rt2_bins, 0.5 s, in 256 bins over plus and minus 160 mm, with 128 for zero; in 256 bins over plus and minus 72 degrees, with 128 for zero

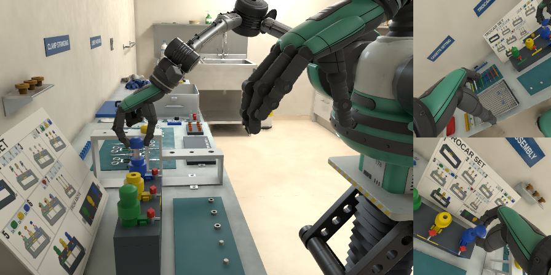R 551 -114 216, 1 -1 -100, 100 -1 1, 26, tips 15 26 124, 24 67 125, 6 67 125, -11 43 56, -22 42 51. L 324 276 377, 0 0 -100, -100 0 0, 96, tips 15 12 123, 21 -106 124, 4 -106 125, -13 -107 122, -28 -104 102. Base. Camera 476 653 483, -11 -94 -32, -99 11 2

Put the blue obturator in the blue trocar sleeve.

0 127 128 109 128 128 128 224 128 128 128 127 127 128 128 128 128 128 128 128 128 128 128 128 128 128 128 128 128 0 128 128 128 128 128 128 128 128 128 128 128 128 128 128 128 128 128 128
